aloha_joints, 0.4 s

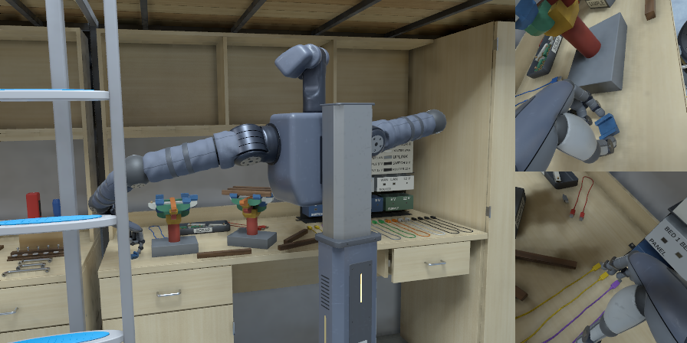R joints 15 101 -35 128 89 -35 23, 383 -325 157, -18 20 -96, 96 26 -12, 96, tips 15 -12 123, 21 106 124, 4 106 125, -13 107 122, -28 104 102. L joints 61 68 -85 57 134 -67 -101, 488 494 25, 0 0 -100, -31 95 0, 20, tips 15 -23 124, 16 -71 126, 6 -43 74, -10 -40 66, -21 -39 59. Torso joints 676. Base. Camera -1040 752 478, 89 -45 -11, -45 -89 -2
[1.062, 1.181, -1.487, 1.000, 2.335, -1.165, -1.754, 0.20, 0.015, -0.023, 0.124, 0.016, -0.071, 0.126, 0.006, -0.043, 0.074, -0.010, -0.040, 0.066, -0.021, -0.039, 0.059, 0.258, 1.764, -0.606, 2.236, 1.550, -0.618, 0.397, 1.00, 0.015, -0.012, 0.123, 0.021, 0.106, 0.124, 0.004, 0.106, 0.125, -0.013, 0.107, 0.122, -0.028, 0.104, 0.102, 0.676, 0.000, 0.000, 0.000]

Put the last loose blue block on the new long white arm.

[1.056, 1.176, -1.485, 0.992, 2.337, -1.162, -1.761, 0.13, 0.015, -0.026, 0.124, 0.015, -0.065, 0.126, 0.006, -0.043, 0.074, -0.010, -0.040, 0.065, -0.021, -0.039, 0.060, 0.258, 1.763, -0.606, 2.236, 1.550, -0.619, 0.397, 1.00, 0.015, -0.012, 0.123, 0.021, 0.106, 0.124, 0.004, 0.106, 0.125, -0.013, 0.107, 0.122, -0.028, 0.104, 0.102, 0.676, 0.000, 0.000, 0.000]
